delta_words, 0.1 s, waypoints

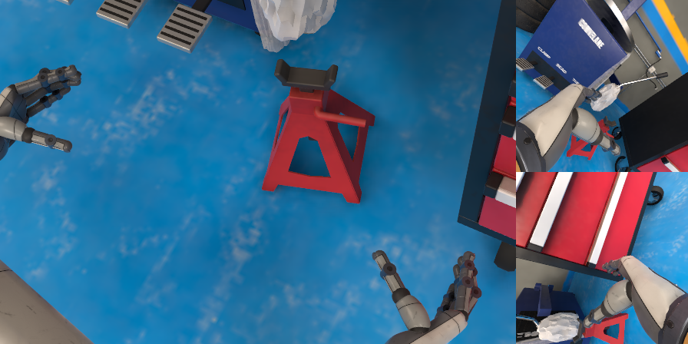R 70 1018 353, -8 6 99, 93 37 5, 96, tips 15 -12 123, 21 106 124, 4 106 125, -13 107 122, -28 104 102. L -412 1001 599, 100 6 2, 1 3 -100, 96, tips 15 12 123, 21 -106 124, 4 -106 125, -13 -107 122, -28 -104 102. Camera 1441, -12 89 43, 99 14 0

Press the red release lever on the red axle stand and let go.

R down 4 L down 4
